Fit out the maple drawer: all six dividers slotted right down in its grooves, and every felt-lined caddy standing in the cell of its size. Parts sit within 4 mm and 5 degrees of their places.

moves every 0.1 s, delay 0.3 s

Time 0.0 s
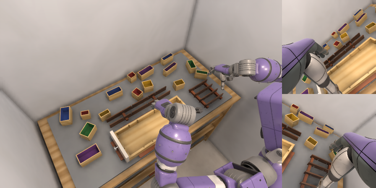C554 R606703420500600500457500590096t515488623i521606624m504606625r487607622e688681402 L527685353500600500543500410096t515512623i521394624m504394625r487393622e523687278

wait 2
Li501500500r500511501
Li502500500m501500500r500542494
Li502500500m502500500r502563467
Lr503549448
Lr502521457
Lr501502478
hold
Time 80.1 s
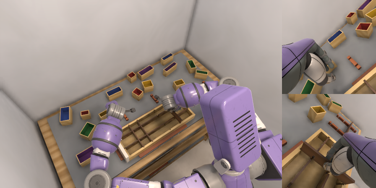C554 R548749398493600496573508567001t517541623i521558623m504555620r490540567e604678387 L466728379501600500539499408014t514472624i521444625m504443626r490460566e462686283

R501502501502497501500
R502502500502497501500
R501503499
R498503498502501498500
R498502498502502497500
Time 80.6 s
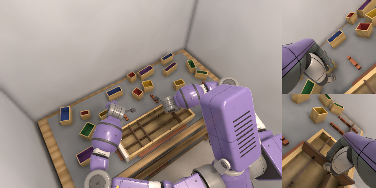C554 R548751398492600499570507571001t517541623i521558623m504555620r490540567e605678387 L466728379501600500539499408014t514472624i521444625m504443626r490460566e462686283

R498501499
hold
hold
hold
R500501500
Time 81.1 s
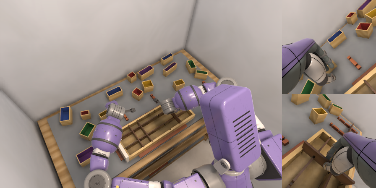C554 R548752398494600501571504570001t517541623i521558623m504555620r490540567e602679387 L466728379501600500539499408014t514472624i521444625m504443626r490460566e462686283

R500504500
R500506500
R500506500
R500506500
R500506500
R500506500501500501500
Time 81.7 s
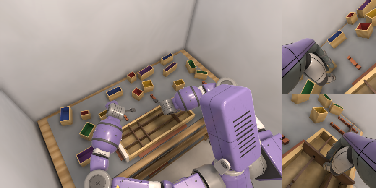C554 R548753398494600501571504570001t517541623i521558623m504555620r490540567e602680387 L466728379501600500539499408014t514472624i521444625m504443626r490460566e462686283

R500506500
R501506500
R501506500
R500506500
R500506500
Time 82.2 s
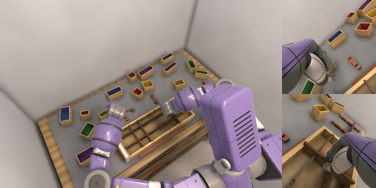C554 R548757398493600502571504570001t517541623i521558623m504555620r490540567e602682387 L466728379501600500539499408014t514472624i521444625m504443626r490460566e462686283

R500506500e497500499
R500506500
R500505500
hold
hold
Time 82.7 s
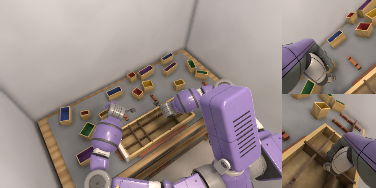C554 R548760398493600502571504570001t517541623i521558623m504555620r490540567e601683387 L466728379501600500539499408014t514472624i521444625m504443626r490460566e462686283

R500500500
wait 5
Rt498493500i499503500m500505501
Rt499494500m500504500
Rt499493500i499503500m501504500
Rt499492501i500503500m500506502
Rt499494501i501504501m500503502
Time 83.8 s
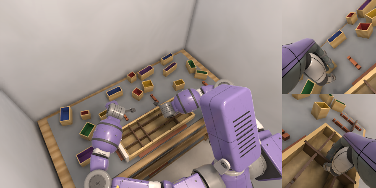C554 R548760398493600502571504570007t516537622i520560623m504558620r490540567e601683387 L466728379501600500539499408014t514472624i521444625m504443626r490460566e462686283

Rt499497501i501501501m499500501
Rt499499501i500499501m499498501
hold
Rm500500501
Ri500501501m500501501
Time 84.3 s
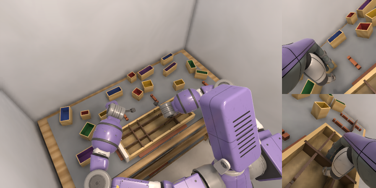C554 R548760398493600502571504570018t515529624i521563624m504561622r490540567e601683387 L466728379501600500539499408014t514472624i521444625m504443626r490460566e462686283

Rm500501502
hold
Rm500501501
R500499500
R500494500
R500486500
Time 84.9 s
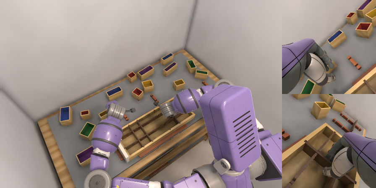C554 R548760398493600502571504570018t514529624i521563625m504562625r490540567e601683387 L466728379501600500539499408014t514472624i521444625m504443626r490460566e462686283

R500476500
R500469500
R500463500
R500463500e504479497
R500470500e502480496
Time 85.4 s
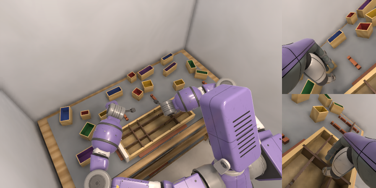C554 R548751398493600502571504570019t514529624i521563625m504562625r490540567e603678387 L466728379501600500539499408014t514472624i521444625m504443626r490460566e462686283

R500479500e502486497
R500491500
hold
R500500500
hold
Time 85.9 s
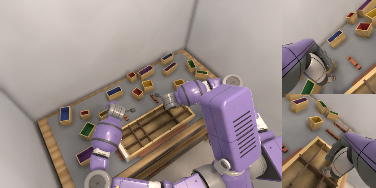C554 R548738398493600502571504570019t514529624i521563625m504562625r490540567e605671385 L466728379501600500540499408014t514472624i521444625m504443626r490460566e462686283

hold
B501497505
B503490513
B506483524
B509477533
B511471541
B513467546
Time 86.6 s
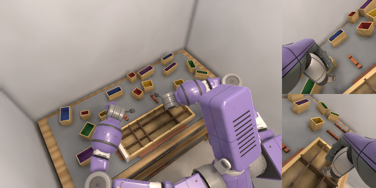C554 R546738398493600502569503572019t514529624i521563625m504562625r490540567e604671388 L465728377501600500542500409014t514472624i521444625m504443626r490460566e465686281

B514465549
B515464552
B514465551
B513467548
B511471542
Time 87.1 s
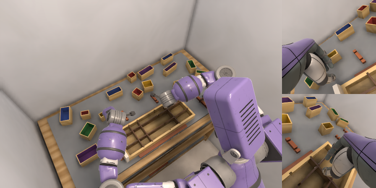C554 R540738403493600501556504583019t514529624i521563625m504562625r490540567e598671402 L463728369501600500557500418014t514472624i521444625m504443626r490460566e478686273

B510475536
B507480528
B505487518
B502494508
hold
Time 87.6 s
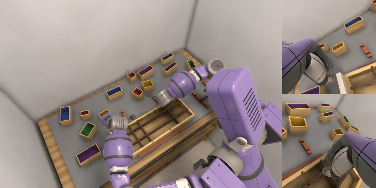C554 R533738405493600499544504590019t514529624i521563625m504562625r490540567e590671413 L462728361501600500568500427014t514472624i521444625m504443626r490460566e490686268

hold
hold
hold
R503500503500494500500t501500500i503501500m502502500
R507501506500487500500
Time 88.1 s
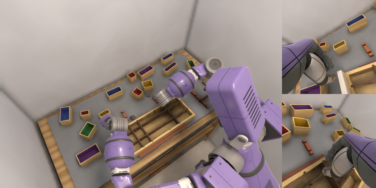C554 R532738405493600499542504590019t514529624i521563625m504562625r490540567e590671414 L462728360501600500569499428014t514472624i521444625m504443626r490460566e491686268

R512501511500477500500
R516501514500469499500
R520501517500462499500e548493524
R522502519500458500500e557496524
R524502520500455500500e566500523
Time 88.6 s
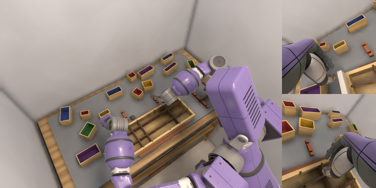C554 R536738409494600497514503599020t515529624i524564625m506564625r490540567e599669420 L462728360501600500569499428014t514472624i521444625m504443626r490460566e491686268

R524502519500455499500
R524502518501455499500
R525503518501455500500
R526502517500455500500e567514502
R526502515500457500500e555509496
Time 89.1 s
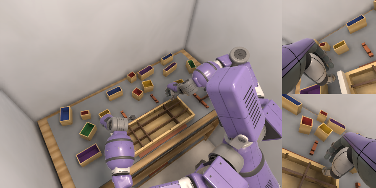C554 R548739418498600495442503581020t515529624i524564625m506564625r490540567e631671430 L462728360501600500569500428014t514472624i521444625m504443626r490460566e491686268

R523501514500460500500e542508494
R522501513500462500500
R521501512501464501500
R523501511501463501500
R524502510501462500500
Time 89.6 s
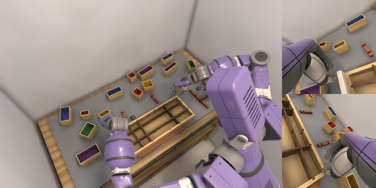C554 R561740426502600495402503521020t515529624i524564625m506564625r490540567e657677428 L462728360501600500569499428014t514472624i521444625m504443626r490460566e491687268

R527502510500459500500
R529502510500456500500
R531502510500455501500
R532502508500455501500e492503503
R534502506500456500500e491500503
